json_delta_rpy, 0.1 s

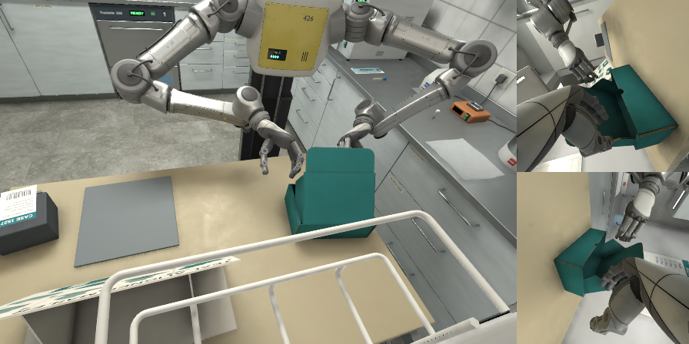R 578 -87 146, 89 -11 -44, 12 99 0, 61, tips 12 13 134, 25 90 135, 7 90 135, -11 90 131. L 550 168 138, 94 7 -33, -12 98 -14, 31, tips 15 -27 134, 24 -75 135, 7 -75 135, -11 -75 131. Base. Camera 1089 -269 686, -68 16 -72, 11 99 12

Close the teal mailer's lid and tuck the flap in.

{"right": {"position": {"x": 23.1, "y": -3.7, "z": 2.1}, "rotation": {"roll": 0.8, "pitch": 5.5, "yaw": 0.0}, "grip": 0.76, "thumb": {"thumb_x": -0.5, "thumb_y": -3.3, "thumb_z": -0.1}, "index": {"index_x": 0.0, "index_y": 2.5, "index_z": 0.0}, "middle": {"middle_x": 0.0, "middle_y": 2.4, "middle_z": 0.0}, "ring": {"ring_x": 0.0, "ring_y": 2.5, "ring_z": 0.1}}, "left": {"position": {"x": -4.4, "y": -7.4, "z": 11.8}, "rotation": {"roll": -5.6, "pitch": -0.3, "yaw": 1.6}}}
